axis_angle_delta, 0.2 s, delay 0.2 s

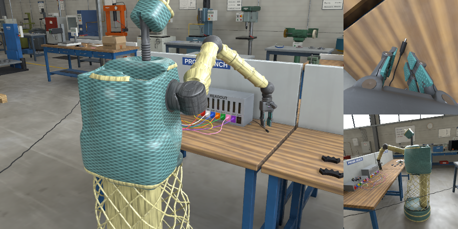R 801 -429 50, -8 -5 -100, -57 82 0, 30. Base. Camera -1195 -770 774, 84 44 -32, 45 -89 -2

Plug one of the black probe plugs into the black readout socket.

position: 0.0 -0.1 -3.2; rotation: 0.02 0.02 -1.00 1.0; gripper: 2.4
